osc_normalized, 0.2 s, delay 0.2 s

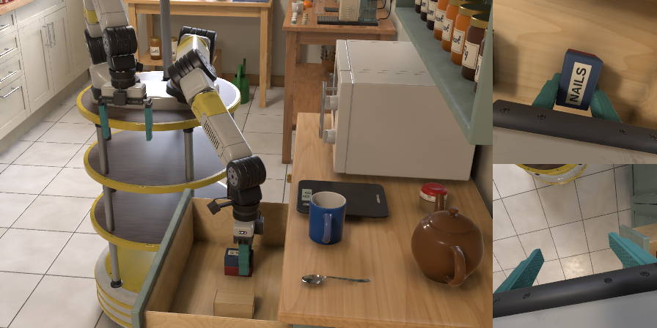R 512 38 276, 0 0 -100, 0 100 0, 110. L 728 392 25, 0 0 -100, -100 1 0, 46. Camera 1997 529 916, -90 -10 -43, -11 99 1

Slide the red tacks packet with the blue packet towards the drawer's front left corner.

[0.000, 0.000, 0.000, 0.000, 0.000, 0.000, -1.00, -0.025, -0.025, -0.002, -0.003, -0.016, 0.014, 0.25]
